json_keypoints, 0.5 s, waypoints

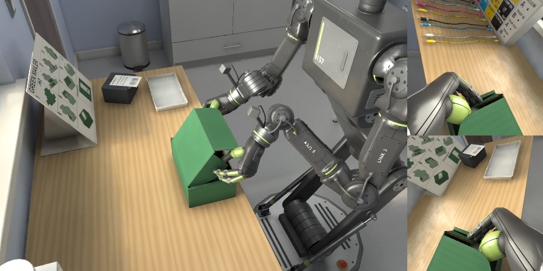R 455 -108 925, 74 39 -54, 17 -90 -41, 6, tips 14 33 124, 22 52 126, 3 56 128, -12 45 119, -27 49 109. L 458 96 928, 72 -43 -55, -23 -89 40, 3, tips 16 -37 124, 22 -53 126, 5 -57 125, -13 -54 122, -28 -51 109. Base. Camera 684 717 1641, -21 -72 -66, -96 29 -1
{"right": {"points": [365.7, -154.9, 990.5, 452.5, -96.4, 930.4, 457.0, -119.5, 920.0], "thumb": [13.9, 33.4, 124.4], "index": [22.3, 51.7, 126.0], "middle": [3.4, 56.5, 127.7], "ring": [-12.2, 44.9, 119.4], "little": [-27.5, 49.3, 109.3]}, "left": {"points": [372.3, 147.4, 993.7, 455.7, 85.3, 932.6, 461.1, 105.9, 923.5], "thumb": [15.7, -36.9, 124.1], "index": [21.7, -53.4, 125.9], "middle": [4.6, -56.6, 125.5], "ring": [-13.4, -54.4, 122.1], "little": [-27.9, -50.6, 108.7]}, "base": [0.0, 0.0, 0.000]}

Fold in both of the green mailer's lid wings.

{"right": {"points": [365.4, -157.8, 995.7, 450.7, -91.8, 939.2, 458.1, -128.8, 922.4], "thumb": [14.9, 30.6, 124.3], "index": [21.7, 67.5, 124.4], "middle": [4.4, 63.2, 125.4], "ring": [-12.8, 67.4, 120.8], "little": [-27.9, 62.7, 109.3]}, "left": {"points": [375.2, 148.0, 990.8, 456.7, 84.4, 928.9, 461.5, 101.9, 920.6], "thumb": [21.2, -55.9, 117.1], "index": [19.7, -42.4, 121.6], "middle": [4.6, -48.5, 121.4], "ring": [-12.1, -47.0, 119.1], "little": [-27.7, -50.5, 108.6]}, "base": [0.0, 0.1, 0.000]}
